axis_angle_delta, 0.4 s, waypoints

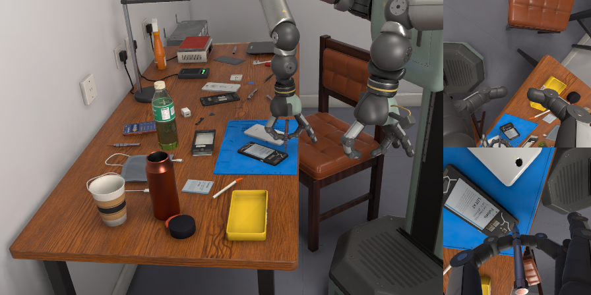R 438 -116 60, 2 5 -100, -96 28 0, 5, tips 0 -13 129, 23 81 144, 0 10 131, -23 81 144. L 473 287 217, 18 1 -98, 98 -2 18, 26, tips 0 23 129, 23 -102 129, 0 -21 131, -23 -102 129. Base. Camera 1066 995 770, -30 -81 -49, -92 39 -8

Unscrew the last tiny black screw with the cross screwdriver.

right position: -0.1 -0.4 -0.2; rotation: 0.01 0.01 1.00 55.6; gripper: 0.0; thumb: 0.0 2.1 -1.7; index: 0.0 0.1 0.0; middle: 0.0 -3.3 -3.3; ring: 0.0 0.1 0.0
left position: 0.0 0.0 0.0; gripper: 2.7; thumb: 0.0 0.1 0.0; index: 0.0 0.0 0.0; middle: 0.0 0.0 0.0
base: 0.0 0.0 0.0
